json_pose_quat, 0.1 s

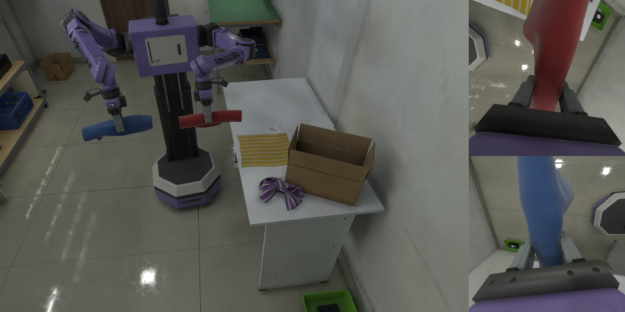R 624 -239 359, 21 2 -98, -97 -8 -21, 50. L 631 112 339, 31 -1 -95, 95 -3 31, 50. Base. Camera 1693 -33 1102, -71 17 -68, 24 97 -1
{"right": {"position": [0.624, -0.239, 0.359], "rotation": [0.078, -0.730, 0.675, -0.071], "gripper": 0.050}, "left": {"position": [0.631, 0.112, 0.339], "rotation": [0.112, 0.711, 0.686, 0.107], "gripper": 0.050}, "base": [0.000, 0.000, 0.000]}

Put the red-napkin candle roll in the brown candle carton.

{"right": {"position": [0.624, -0.240, 0.359], "gripper": 0.040}, "left": {"position": [0.630, 0.111, 0.340], "gripper": 0.040}, "base": [0.008, 0.000, 0.000]}
